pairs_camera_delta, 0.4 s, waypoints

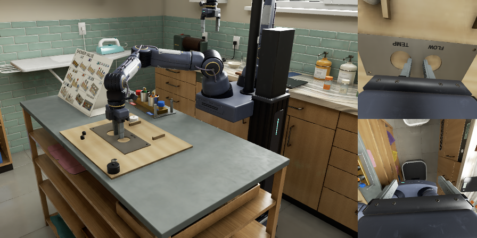R 186 -530 1797, -1 92 38, 76 -24 60, 110. L -250 63 1257, -2 92 39, 65 30 -70, 28. Base. Camera 563, 1 -92 -38

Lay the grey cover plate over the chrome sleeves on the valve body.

R: position x=+0 y=+0 z=+0 rotation rx=-0.1 ry=+0.0 rz=+0.0 | L: position x=+3 y=-50 z=-10 rotation rx=+0.0 ry=+6.1 rz=+2.4 grip=-22 | base forward=+0 left=+0 turn_left=+0.0
